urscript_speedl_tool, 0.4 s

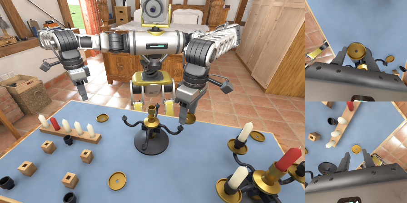R -280 323 489, 0 100 0, -58 0 81, 38. L 120 316 359, 0 100 0, -65 0 -76, 55. Base. Camera 488, 1 59 81, 100 -1 0

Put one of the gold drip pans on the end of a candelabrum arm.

speedl(in_tool([0.000, 0.000, 0.000, 0.00, 0.00, 0.00]), a=5) # right
rq_move(167) # right
speedl(in_tool([-0.031, 0.021, 0.044, 0.00, 0.00, 0.00]), a=5) # left
rq_move(151) # left
set_base([0.000, 0.000, 0.000])
